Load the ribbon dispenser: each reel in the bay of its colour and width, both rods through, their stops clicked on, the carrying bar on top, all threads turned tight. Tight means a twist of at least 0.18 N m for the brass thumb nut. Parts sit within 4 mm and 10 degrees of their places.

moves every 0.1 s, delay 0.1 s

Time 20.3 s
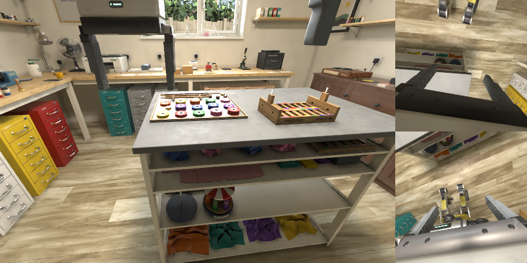C528 R541502292500600500600500498110e591476249 L473520324500600500400500502110e425479272 E501528

hold
R500498500 L500498500
R500494500e500494500 L500494500e500494500
R500489500e500488500 L500489500e500488500
R500484500e501483500 L500484500e500483500
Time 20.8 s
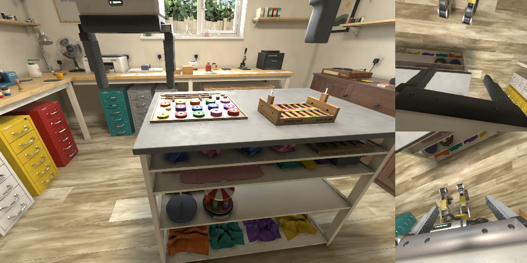C528 R541502292500600500600500498110e591477249 L473519324500600500400500502110e425479272 E501528

R500479500e500480500 L500479500e500480500
R500475500e498478500 L500475500e501479500
R500476500e498479500 L500476500e501480500
R500479500e500480501 L500479500e501480500
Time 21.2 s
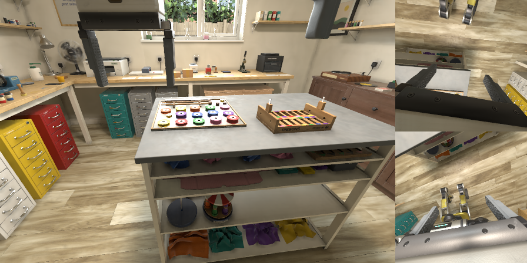C528 R541500292500600500600500498110e590475249 L473518324500600500400500502110e426479272 E501528

R500480500e500480501 L500480500e500480500
R500480500e500480500 L500480500e500480500
R500480500e500480500 L500480500e500480500
R500481500e500480500 L500481500e500480500
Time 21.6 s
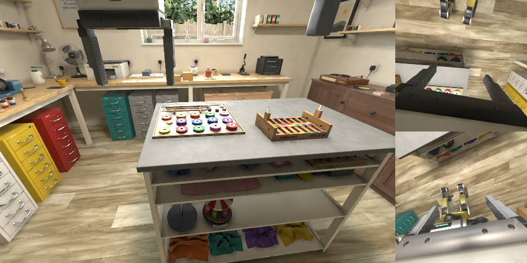C528 R541500292500600500600500498110e590476249 L473518324500600500400500502110e426478272 E501528

R500481500e500480500 L500481500e500480500
R500480500e500480500 L500480500e500480500
R500479500e500480500 L500479500e500480500
R500480500e500480500 L500480500e500480500
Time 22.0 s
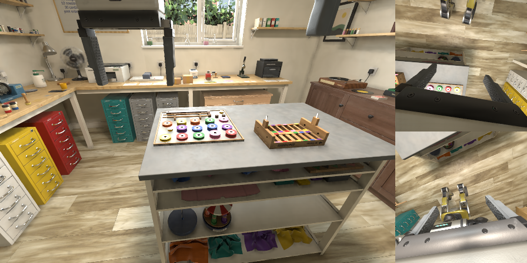C528 R541500292500600500600500498110e590475249 L473518324500600500400500502110e426478272 E501528

R500481500e500480500 L500481500e500480500
R500481500e500480500 L500481500e500480500
R500481500e501480500 L500481500e500480500
R500480500e501480500 L500480500e500480500
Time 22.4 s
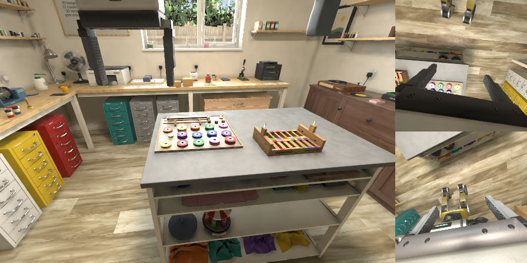C528 R541500292500600500600500498110e590476249 L473518324500600500400500502110e426478272 E501528

R500481500e500480500 L500481500e499480500
R500484500e501481499 L500484500e499481500
R500488500e503483499 L500489500e498483500
R500494500 L500494500
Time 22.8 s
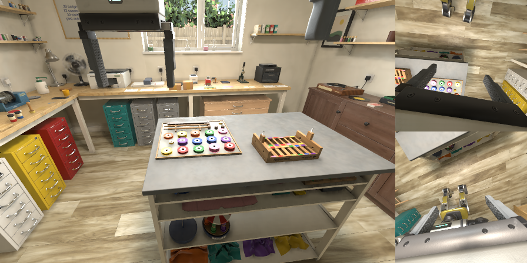C528 R541502292500600500600500498110e591476249 L473520324500600500400500502110e425479272 E501528

hold
hold
hold
hold
B500500499
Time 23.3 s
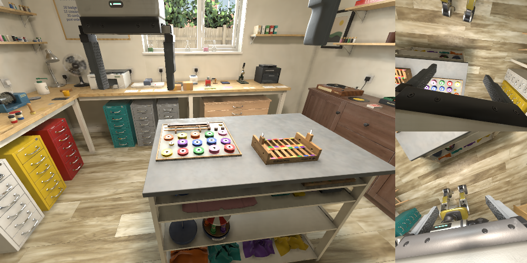C528 R541502292500600500600500498110e591476249 L473520324500600500400500502110e425479272 E501528

B500500490
B500500476
B500500460
R502500499 L502500500 B500500447
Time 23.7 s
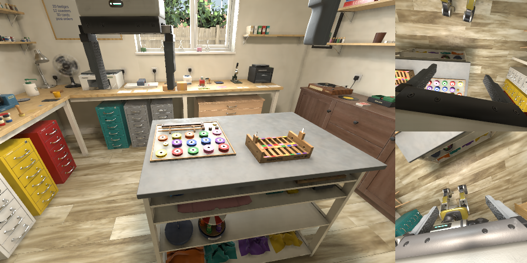C528 R541502292500600500600500498110e591476249 L473520324500600500400500502110e425479272 E501528

B500500438
B500500434
B500500433
B500500437
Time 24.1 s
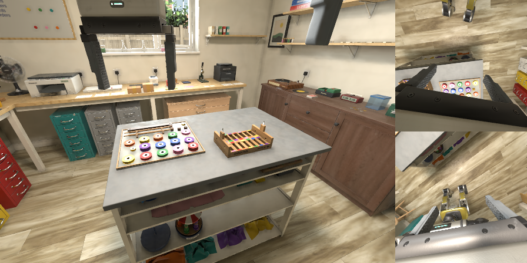C528 R541502292500600500600500498110e591476249 L473520324500600500400500502110e426479272 E501528

B500500444
B500500456
R499499500 B500500470
B500500485
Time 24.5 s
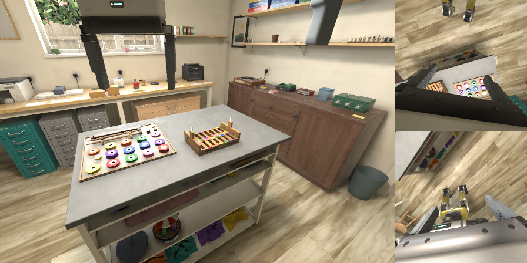C528 R541502292500600500600500498110e591476249 L473520324500600500400500502110e425479272 E501528

L498500500 B504500491
R499500501 B515500483
L500500502 B529499467
L502501504 B541498452
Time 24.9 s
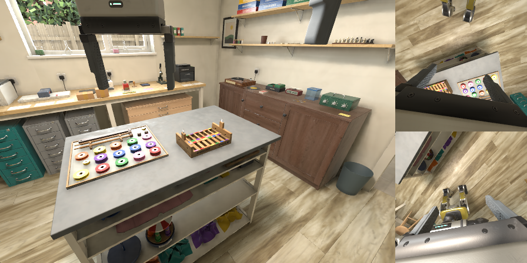C528 R541501292500600500600500498110e591476250 L473519325500600501400500502110e426479272 E501528

R502501503 B550497441
B555497434
R501500499 L501500500 B556497432
B554497435
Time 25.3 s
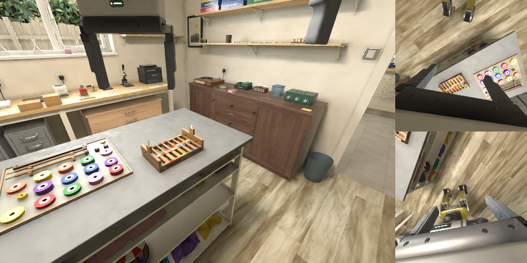C528 R541502292500600500600500498110e591476249 L473520325500600500400500502110e426479272 E501528

B549497442
B540498452
B528499465
R499499498 B515499480
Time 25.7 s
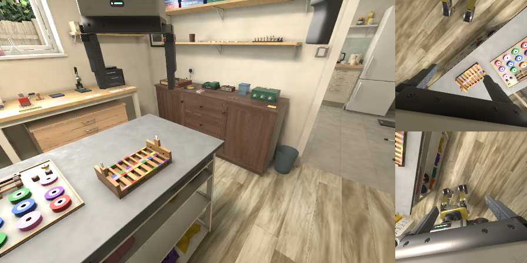C529 R541502292500600500600500498110e591476248 L473520324500600500400500502110e426479271 E501528

B507499497
L498499498 B511500515
R499500500 L498500500 B524501531
R498501505 L498502503 B539502545
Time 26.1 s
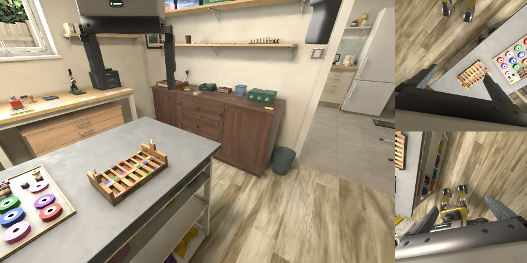C528 R541501292500600501600500498110e591476250 L473519324500600501400500502110e425479273 E501528

L499502504 B549503556
B555503563
B558503566
L499500500 B556503565
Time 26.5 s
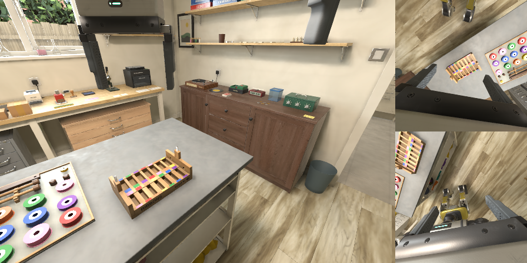C528 R541502292500600500600500498110e591476243 L472519324500600500400500502110e426479270 E501528

R499500500 B550503559
B541502549
B530501535
B517501520
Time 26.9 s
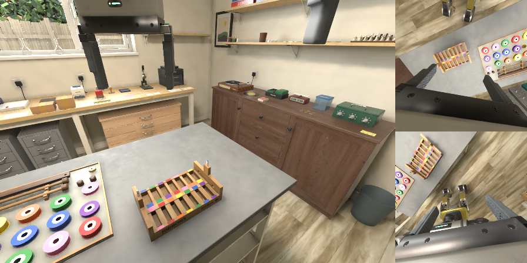C529 R541502292500600500600500498110e591476249 L472520324500600500400500502110e425479271 E501528

L502499498
R501499497
hold
hold
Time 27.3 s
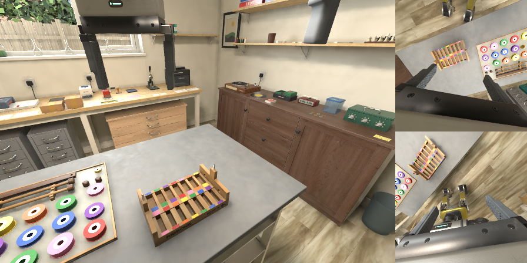C528 R541502292500600500600500498110e591476249 L473519324500600500400500502110e425479272 E501528

R500501502
hold
hold
E501501
E510517
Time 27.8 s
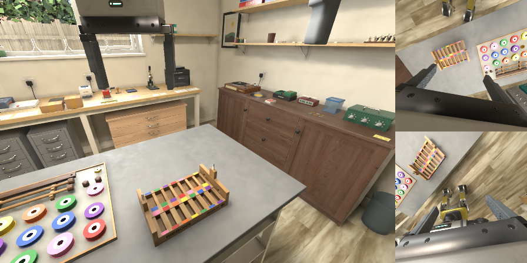C528 R541502292500600500600500498110e591476249 L473520324500600500400500502110e425479272 E501528

E527544
E544572
E552584
E546574
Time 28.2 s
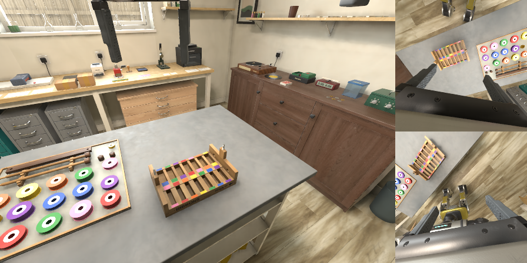C540 R549497288500600500599500486110e593471239 L485515328500600500401500514110e431474282 E509540

hold
hold
hold
hold
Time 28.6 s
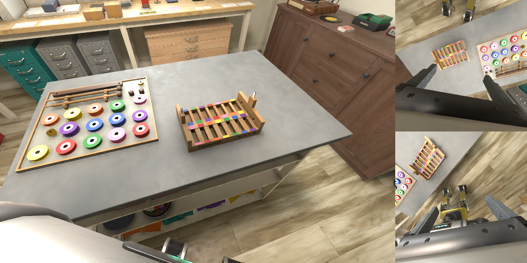C552 R556493283500600500596500473110e594467229 L497511332500600500404500527110e439470292 E516552

hold
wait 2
L493506502500496502500
L484514505501492505500
L474522509501488507500e486507506
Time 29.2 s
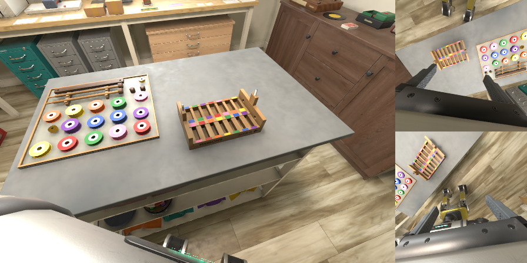C552 R556493283500600500596500473110e593467229 L495513332498600500403498523110e437470292 E516552

L466527510501485509500e482509507
L461531510502483510500e480511507
L459531509503482510500e478512506
L458531509503481509500e477515507
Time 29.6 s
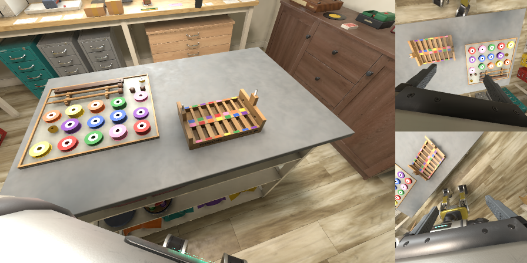C552 R556493283500600500596500473110e594467229 L480525336484599501401484499110e428475296 E516552

L457532509503481509500e477516507
L458532510504480509500e477518507
L459531511506479508460e478519507
L459530512507478507460e478520506
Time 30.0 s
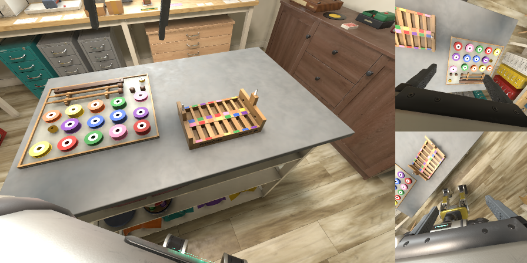C552 R556493283500600500596500473110e593467229 L461539341471596499409472468110e418483299 E516552

L459531513508477507461e479522507
L460532514509476508500e481526508
L461532514509475508500e483528508
L461532513509475508500e487525507
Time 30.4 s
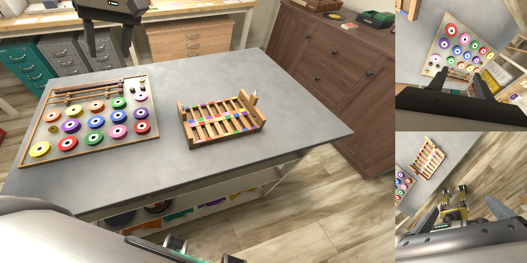C552 R556493283500600500596500473110e594467229 L443554346460592498431469435060e409494302 E516552

L461532512510475509500e488524506
L460532511511475510500e490524506
L460532509511475511500e491525505
L459532507511476512500e493524505
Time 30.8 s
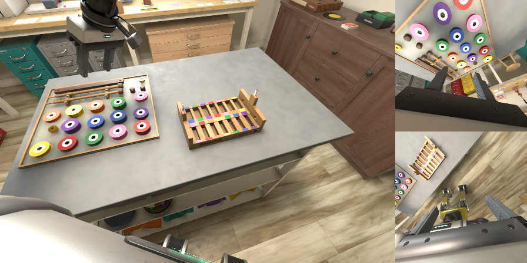C552 R556493283500600500596500473110e594467229 L425568352449586494466473410060e404506304 E516552

L458531506511478513500e494526505
L457530505512479514500e495524504
L458529503513481515500e496525504
L464527502511485514500e497521502
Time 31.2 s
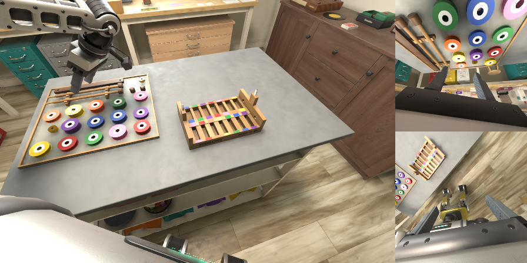C552 R556493283500600500596500473110e594467229 L408581354437577488500485401060e402514306 E516552

L472526500509489510500e500519504
L485522500505494506500
L495518500502498502500
L499510500
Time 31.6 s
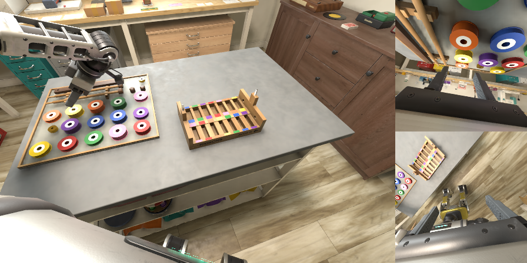C552 R556493283500600500596500473110e594467229 L396592354427567485519499402060e402522307 E516552

L500503500
L501500500500500500500
L501500500
hold
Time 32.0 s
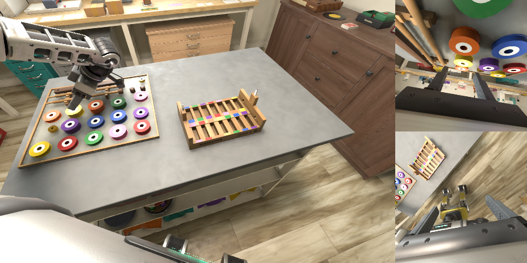C552 R556493283500600500596500473110e594467229 L396595354427567486519500402060e403523308 E516552

hold
L494506498e496506498
L489513496e491512494
L490516496e494514497
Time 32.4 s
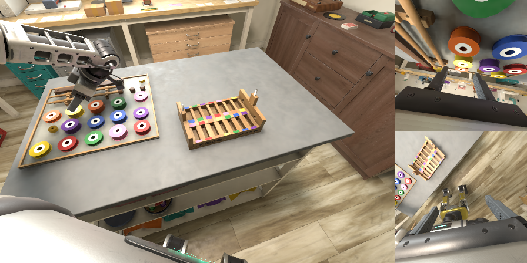C552 R556493283500600500596500473110e594467229 L393597353427567486519500402060e401526307 E516552

L494516498
L497514499
L499512500
L500507500
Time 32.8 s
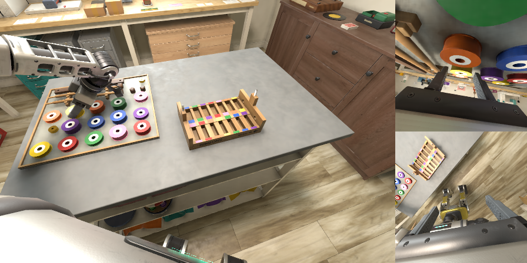C552 R556493283500600500596500473110e594467229 L392603352427567485519500402060e401529307 E516552

hold
hold
L500500500500500500488
hold
hold
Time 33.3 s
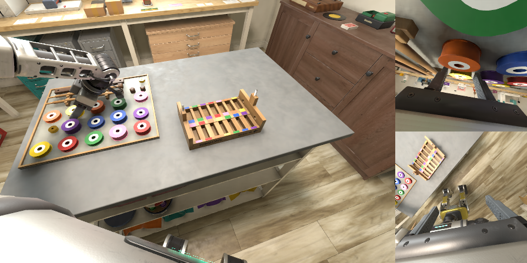C552 R556493283500600500596500473110e594467229 L392605352427567486519500402051e401530307 E516552

hold
hold
L500500500500500500495
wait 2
L504488500500500500504
L510476501501500499500
L525470501502500491500
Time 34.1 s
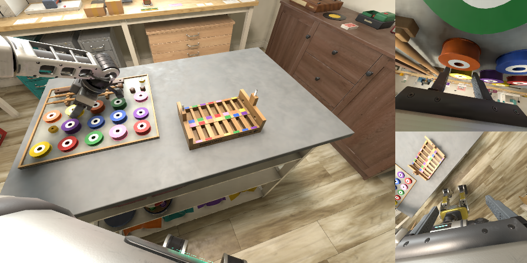C552 R556493283500600500596500473110e594467229 L393601353427567486519500402051e400527306 E516552

L541470501503499484500
L553474502505499480500
L559480502505498478500
L561485502505498479500
